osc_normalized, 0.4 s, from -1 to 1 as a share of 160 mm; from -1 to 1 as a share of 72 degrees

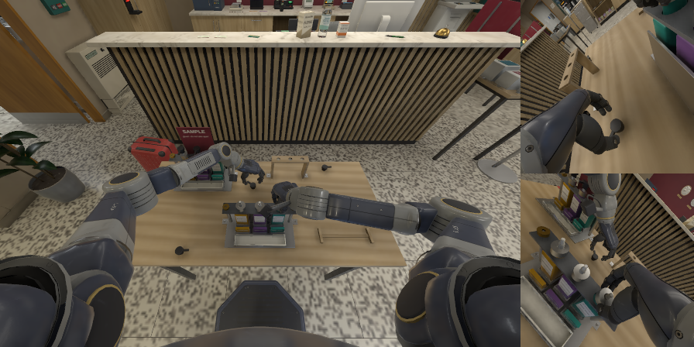R 404 -70 158, -1 1 -100, 96 29 0, 27, tips 16 25 124, 24 66 125, 6 68 125, -10 43 56, -22 42 51. L 581 36 54, 0 0 -100, -26 97 0, 48, tips 15 -15 124, 24 -78 126, 7 -78 126, -10 -40 66, -21 -39 59. Base. Head 0 52. Camera 109 -1 720, 61 0 -79, 0 -100 0

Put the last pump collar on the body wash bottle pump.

[0.001, 0.003, -0.002, -0.005, -0.004, -0.526, 0.74, -0.006, 0.000, 0.000, -0.001, -0.010, -0.005, 0.000, 0.000, 0.000, 0.000, 0.000, 0.000, 0.000, 0.000, 0.000, 0.001, 0.004, -0.001, 0.000, 0.000, 0.000, 0.00, 0.000, 0.000, 0.000, 0.000, 0.000, 0.000, 0.000, 0.000, 0.000, 0.000, 0.000, 0.000, 0.000, 0.000, 0.000, 0.000, 0.000, 0.000, 0.000, 0.000]
